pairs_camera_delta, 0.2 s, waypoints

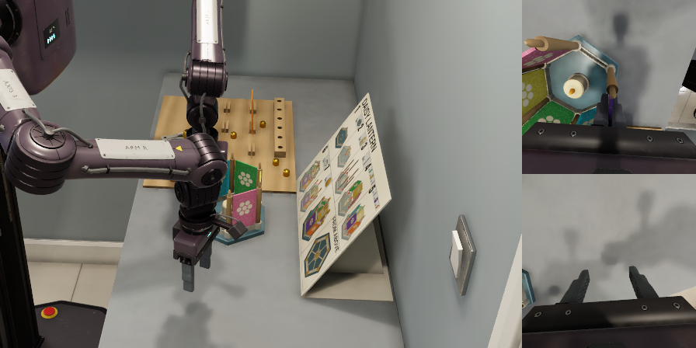R -126 195 1525, -5 82 57, -37 51 -77, 64. L -135 35 1776, -5 82 57, -100 -4 -2, 2. Base. Camera 1123, 4 -82 -57

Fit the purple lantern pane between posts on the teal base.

R: position x=+0 y=+0 z=+0 | L: position x=+0 y=+6 z=+4 grip=-2
